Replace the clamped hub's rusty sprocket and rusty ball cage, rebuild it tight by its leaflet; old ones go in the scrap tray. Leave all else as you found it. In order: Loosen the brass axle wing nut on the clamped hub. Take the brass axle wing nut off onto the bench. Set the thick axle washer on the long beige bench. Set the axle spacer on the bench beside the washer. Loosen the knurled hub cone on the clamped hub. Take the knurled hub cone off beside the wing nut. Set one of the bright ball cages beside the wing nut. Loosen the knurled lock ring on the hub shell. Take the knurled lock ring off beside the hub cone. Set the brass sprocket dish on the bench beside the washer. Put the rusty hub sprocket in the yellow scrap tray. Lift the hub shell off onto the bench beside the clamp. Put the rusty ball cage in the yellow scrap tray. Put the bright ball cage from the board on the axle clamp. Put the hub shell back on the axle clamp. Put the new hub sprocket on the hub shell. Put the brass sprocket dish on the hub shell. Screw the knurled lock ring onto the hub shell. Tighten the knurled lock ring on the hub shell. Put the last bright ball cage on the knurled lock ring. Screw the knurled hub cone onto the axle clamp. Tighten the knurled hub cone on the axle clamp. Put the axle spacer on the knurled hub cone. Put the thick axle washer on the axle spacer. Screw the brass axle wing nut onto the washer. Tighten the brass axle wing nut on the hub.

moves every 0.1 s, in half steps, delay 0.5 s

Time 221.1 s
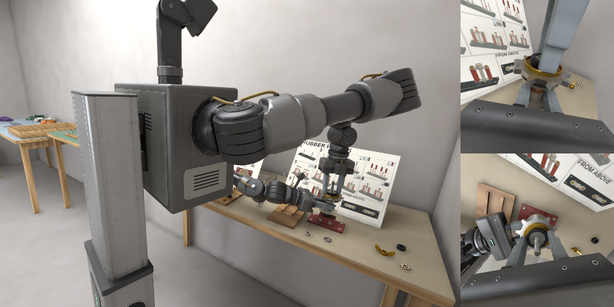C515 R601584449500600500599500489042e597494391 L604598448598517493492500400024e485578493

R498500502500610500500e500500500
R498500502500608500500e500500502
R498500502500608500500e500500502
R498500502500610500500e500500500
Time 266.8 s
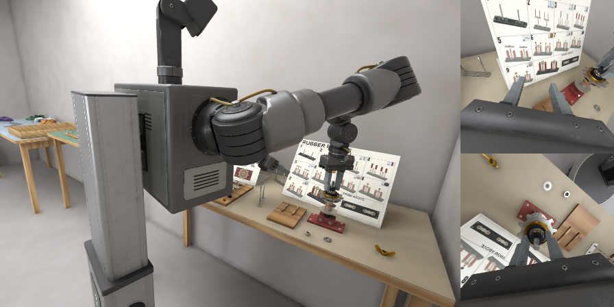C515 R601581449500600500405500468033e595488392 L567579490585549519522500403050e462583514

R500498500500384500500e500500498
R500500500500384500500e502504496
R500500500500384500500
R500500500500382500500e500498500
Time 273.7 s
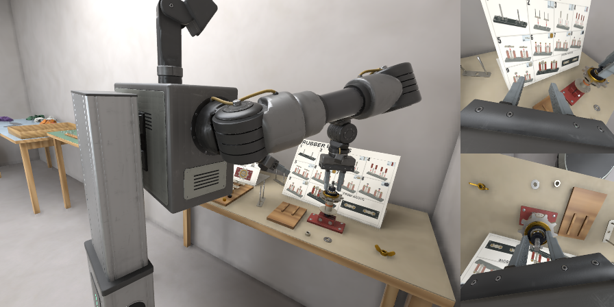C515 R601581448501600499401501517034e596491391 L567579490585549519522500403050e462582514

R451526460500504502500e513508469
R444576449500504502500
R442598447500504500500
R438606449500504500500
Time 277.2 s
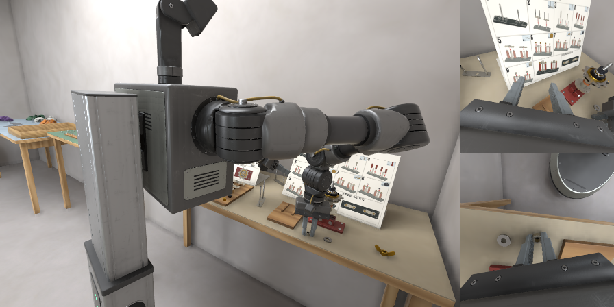C515 R577617429500600500403500524016e601513384 L567579490585549519522500403050e462582514

R507406507498494500500
R517408515500486500500
R538412531500470500500
R556418547500456500500
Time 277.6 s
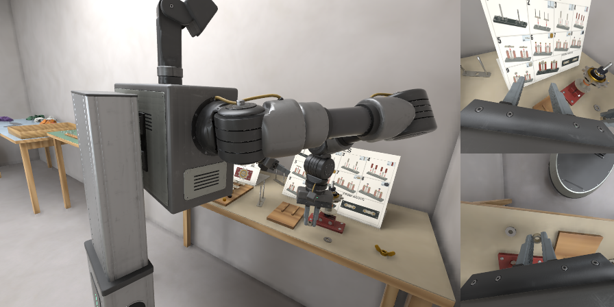C515 R577605429500600500403500525016e601504382 L567579490585549519523500403050e462583514

R573430560498442500500e478452530
R581440567500436500500e474458544
R573454562500442500500e474466548
R560468549500452498500
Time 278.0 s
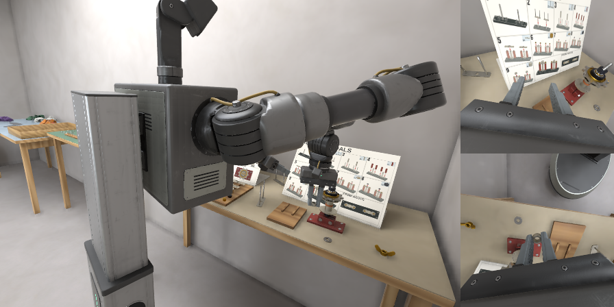C515 R579586430500600500402500520016e599490379 L567579490585549519522500403050e462583514

R540498531500468498500
R521524516502482498500
R508528505
R504512500500498500500
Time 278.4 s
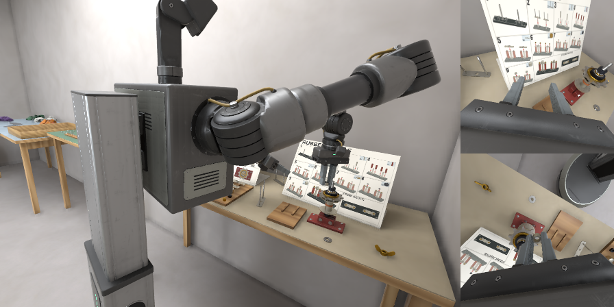C515 R594570443499600500402499478016e593479386 L567579490585549520523500403050e462582514

hold
hold
hold
hold
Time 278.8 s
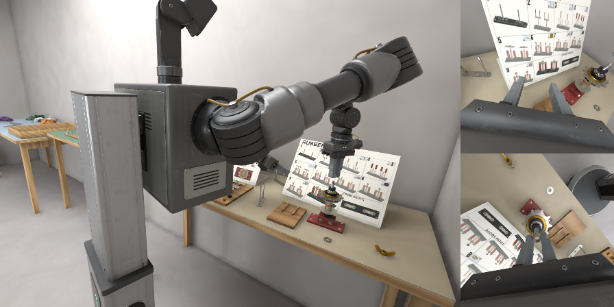C515 R601570449500600500409500460016e592481391 L567579490585549519523500403050e462582514

hold
hold
R498504500
R498506500
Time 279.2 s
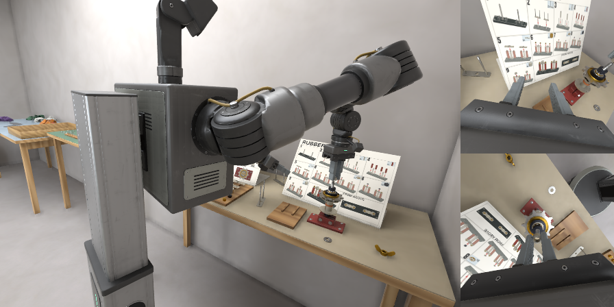C515 R601571449500600500409499459016e592481391 L567579490585549519522500403050e462582514

R498506500
R500506500
R500506500
R500508500
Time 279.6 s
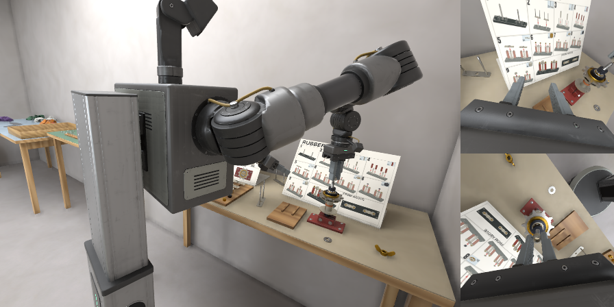C515 R601571449500600500409499459016e592481391 L567579490585549519522500403050e462582514

R500508500
R500510500
R500512500
R498512500
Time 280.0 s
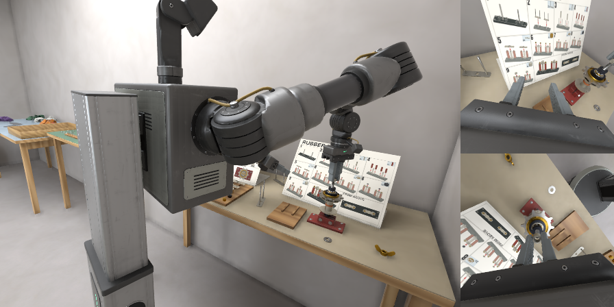C515 R601572449500600500409499459016e593482391 L567579490585549519522500403050e462582514

R498512500
R500512500
R500512498
R500512500
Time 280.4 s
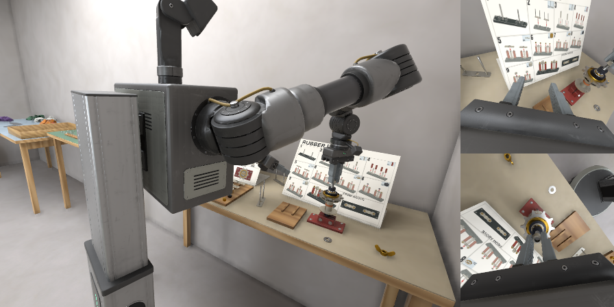C515 R601574449499600500409499459016e593483392 L567579490585549519522500403050e462582514

R500512500
hold
hold
hold
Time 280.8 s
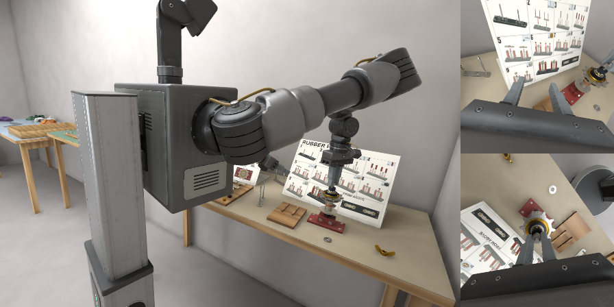C515 R601577449500600500409499459016e594484392 L567579490585549519522500403050e462582514

R500502500500500500511
hold
hold
hold
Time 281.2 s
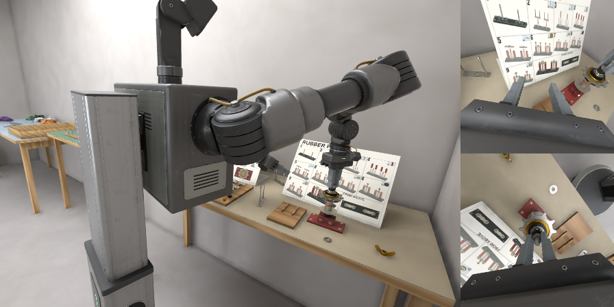C515 R601578449500600500409500459016e594486392 L567579490585549519522500403050e462582514

R500496500
R498478500
R498456496500500500511
R495444484500508500500
R489452467500518500500
R482496450500528500500e512494449
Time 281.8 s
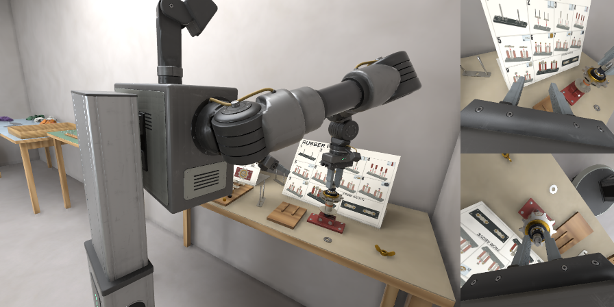C515 R601579449500600500409500459027e594486392 L567579490585549519523500403050e462582514

R479548436500536500500e522522446
R476584426500542500500
R476594426500544500500
R477598432500544502500
